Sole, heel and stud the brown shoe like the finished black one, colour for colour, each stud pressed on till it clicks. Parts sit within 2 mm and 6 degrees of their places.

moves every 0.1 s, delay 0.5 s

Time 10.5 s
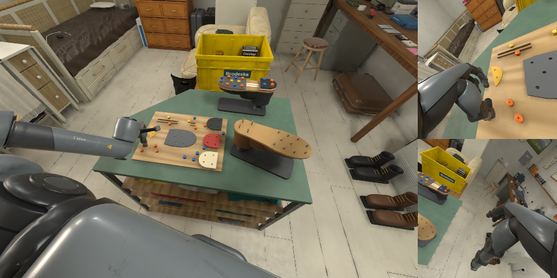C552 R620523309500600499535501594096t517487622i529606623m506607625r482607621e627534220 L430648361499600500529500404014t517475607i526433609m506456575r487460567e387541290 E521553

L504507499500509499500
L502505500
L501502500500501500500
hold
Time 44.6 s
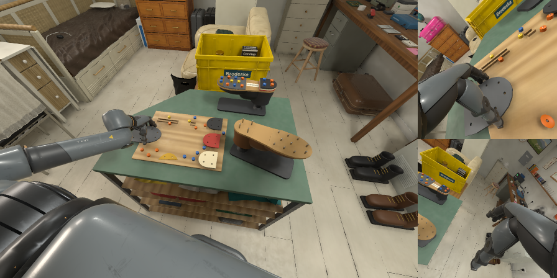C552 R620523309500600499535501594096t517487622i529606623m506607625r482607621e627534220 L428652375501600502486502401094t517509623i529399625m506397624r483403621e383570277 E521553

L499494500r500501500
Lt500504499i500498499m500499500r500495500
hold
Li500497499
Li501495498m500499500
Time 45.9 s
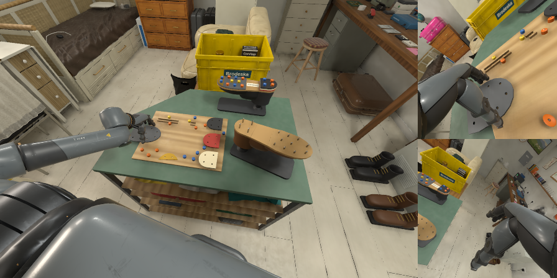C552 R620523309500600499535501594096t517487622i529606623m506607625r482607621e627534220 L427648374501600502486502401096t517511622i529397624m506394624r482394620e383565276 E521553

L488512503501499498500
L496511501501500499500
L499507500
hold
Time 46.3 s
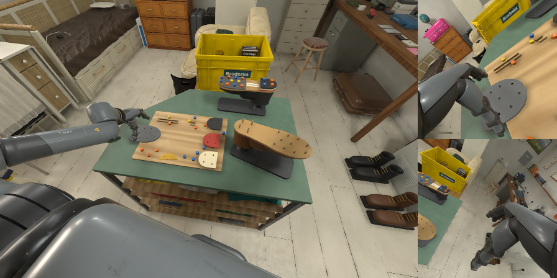C552 R620523309500600499535501594096t517487622i529606623m506607625r482607621e627534220 L419644377506600505487506401096t517519619i529391622m506387621r481387618e381559275 E521553

hold
hold
hold
hold
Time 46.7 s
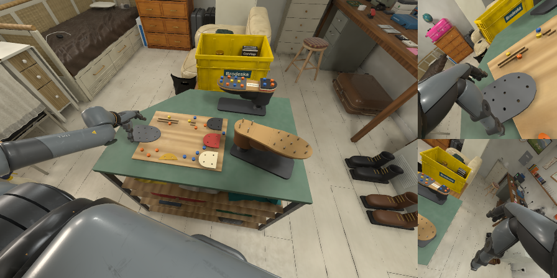C552 R620523309500600499535501594096t517487622i529606623m506607625r482607621e627534220 L415648377508599507488508401096t517519618i530390622m506387621r481387617e381563274 E521553

L500499499
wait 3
L501501501
L501503503
L501504503
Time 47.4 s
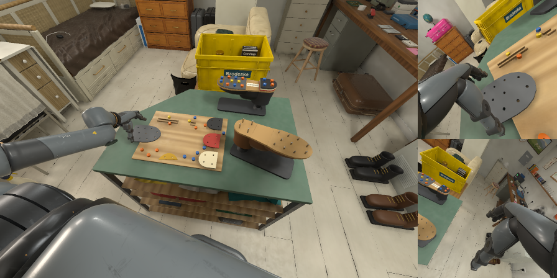C552 R620523309500600499535501594096t517487622i529606623m506607625r482607621e627534220 L415648377508599507488508401096t517519618i530390622m506387621r481387617e381563274 E521553

L500505501
L499505500
L500506500
L500506500
L500505500
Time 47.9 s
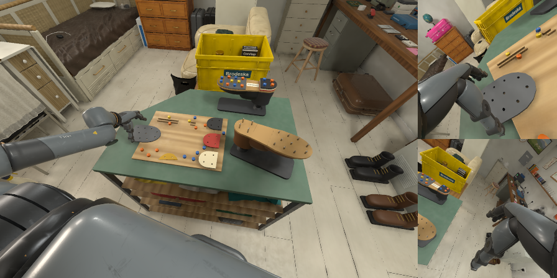C552 R620523309500600499535501594096t517487622i529606623m506607625r482607621e627534220 L416649378508599507488508401096t517519618i530390622m506387621r481387617e382564274 E521553

L500505500
L500505500
L500506500
L500506499
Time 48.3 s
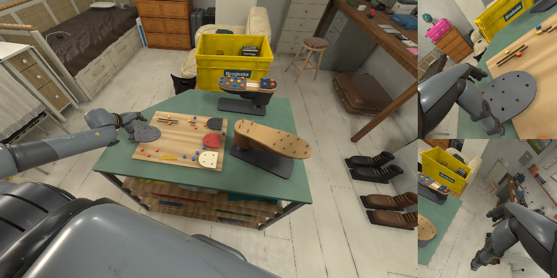C552 R620523309500600499535501594096t517487622i529606623m506607625r482607621e627534220 L416651378508599507488508401096t517519618i530390622m506387621r481387617e382567274 E521553

L500505500
L500500500
hold
hold
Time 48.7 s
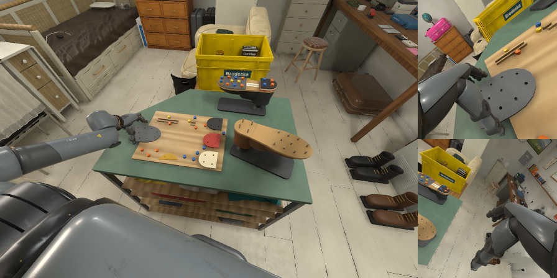C552 R620523309500600499535501594096t517487622i529606623m506607625r482607621e627534220 L416653378508599507488508401096t517519618i530390622m506387621r481387617e383569274 E521553

Lt501500500
hold
hold
Li500498499m500503503r500503502
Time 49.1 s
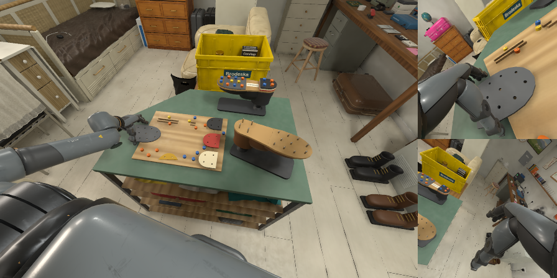C552 R620523309500600499535501594096t517487622i529606623m506607625r482607621e627534220 L416654378508600506488507401096t517519618i530390622m506387621r481387617e383569275 E521553

Li500499500m500509502r501508503
Li499508503r501509503
Li499508503m500509501r501509502
Li499509503m500509501r501509502
Li499509502m500509501r501509502
Li499509502m500509500r501509501
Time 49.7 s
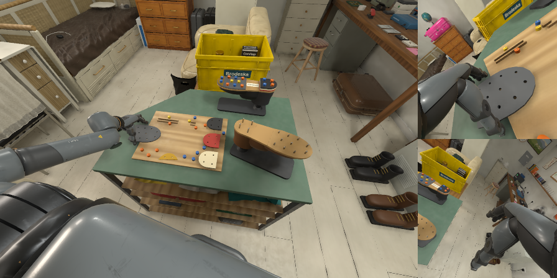C552 R620523309500600499535501594096t517487622i529606623m506607625r482607621e627534220 L416654378508599507488507401096t517519618i529390622m506388623r481388618e383569274 E521553

Li499509502m500509500r501509501
Li499509502m500509500r501509501
Li499509502m500509500r501509500
Li499507501m500509500r501509500
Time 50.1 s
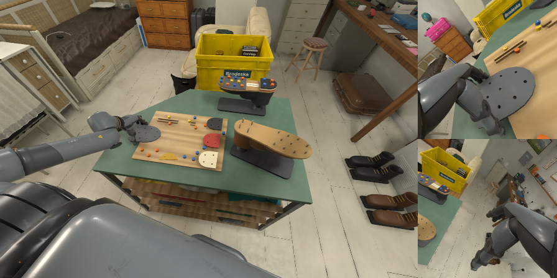C552 R620523309500600499535501594096t517487622i529606623m506607625r482607621e627534220 L416654378508599507488508401096t517520618i529399625m506400624r483400621e383569274 E521553

Lt499496502i499505501r501509500
L499499500t498495502m500508499r501509500
L500489500i500503500
L504477499
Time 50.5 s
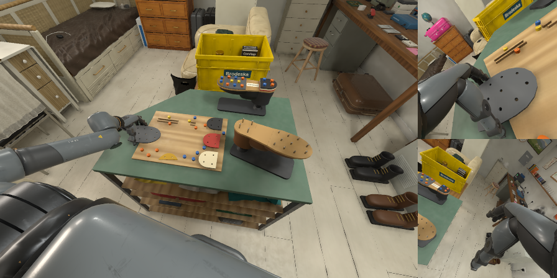C552 R620523309500600499535501594096t517487622i529606623m506607625r482607621e627534220 L416654378508599507488508401096t518523617i528405627m506406624r484410623e383569274 E521553

L516469496
L529466493500501499500
L538468491500502499500
L542471490500503500500
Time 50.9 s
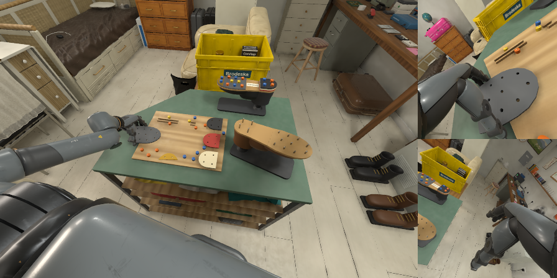C552 R620523309500600499535501594096t517487622i529606623m506607625r482607621e627534220 L416652378508599507488508401096t519525616i528407627m506409624r484414623e382568274 E521553

L544474490500503500500
L545476490500503500500e502495509
L546476490500503500500e503495512
L547477489499504500500e505495517
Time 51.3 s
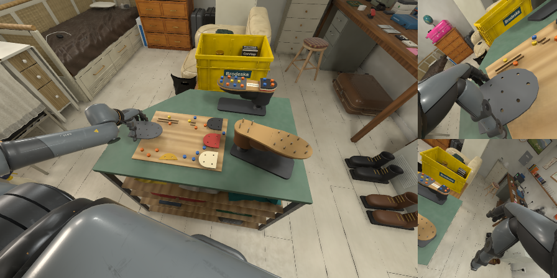C552 R620523309500600499535501594096t517487622i529606623m506607625r482607621e627534220 L425640376509599507487508401096t519525616i528408627m506409624r484414623e381560273 E521553

L547478489499504500500e506500518
L547479489500504499500e508504520
L547480489500504499500
L547481489500504500500
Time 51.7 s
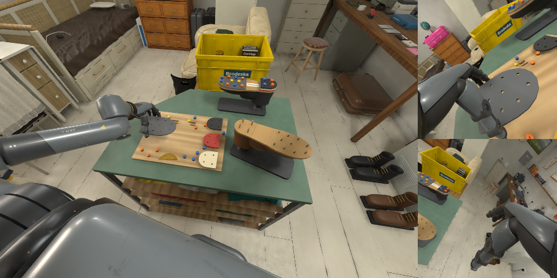C552 R620523309500600499535501594096t517487622i529606623m506607625r482607621e627534220 L444629372508599507482508402096t519525616i528408627m506409624r484414623e382558277 E521553

L548481489500504500500
L549482489500504499500
L549483489500504499500
L549483489500504499500
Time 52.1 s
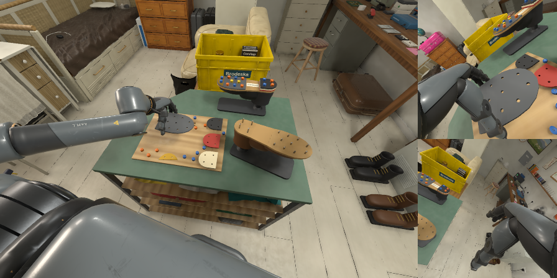C552 R620523309500600499535501594096t517487622i529606623m506607625r482607621e627534220 L465619367509599506477508403096t519525616i528408627m506409624r484414623e385560286 E521553

L549483489500504499500
L549485488499504500500
L549486488499504500500
L550486489500504499500e543508529
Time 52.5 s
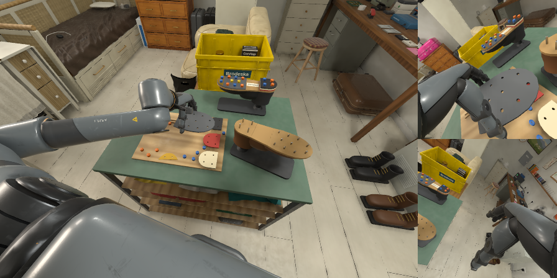C552 R620523309500600499535501594096t517487622i529606623m506607625r482607621e627534220 L487611362509599506471508405096t519525616i528408627m506409624r484414623e394571298 E521553

L550487489500504499500
L550488488500504500500
L550490488500504500500
L550492488500504499500
